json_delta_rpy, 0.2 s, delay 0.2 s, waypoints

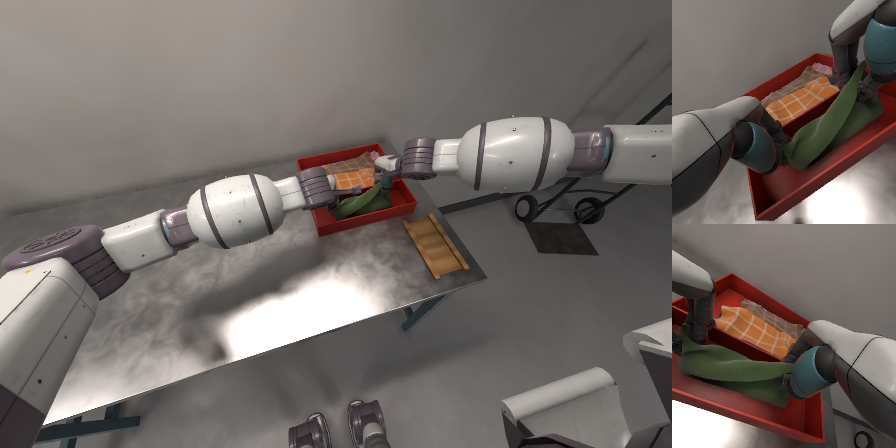R 668 -305 86, 2 0 -100, 100 -5 2, 0, tips 21 53 151, 28 70 155, 6 66 153. L 657 -136 57, -2 -18 -98, -99 11 0, 0, tips 14 -54 151, 32 -63 154, 4 -70 155. Base. Head -14 54. Camera 163 -18 673, 56 -14 -81, -25 -97 0

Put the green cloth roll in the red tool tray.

{"right": {"position": {"x": 0.4, "y": -14.6, "z": 2.0}, "thumb": {"thumb_x": 3.9, "thumb_y": 26.0, "thumb_z": -12.0}, "index": {"index_x": 0.4, "index_y": -21.7, "index_z": -9.2}, "middle": {"middle_x": 0.4, "middle_y": -7.0, "middle_z": -3.4}}, "left": {"position": {"x": 0.0, "y": -8.2, "z": 0.0}, "rotation": {"roll": -0.4, "pitch": -0.3, "yaw": 0.0}, "thumb": {"thumb_x": 10.7, "thumb_y": -27.4, "thumb_z": -12.6}, "index": {"index_x": -3.2, "index_y": 17.3, "index_z": -8.4}, "middle": {"middle_x": 2.1, "middle_y": 13.7, "middle_z": -6.3}}, "base": {"forward": 0.0, "left": -0.3, "turn_left": 0.0}, "head": {"pan": 0.1, "tilt": 0.0}}
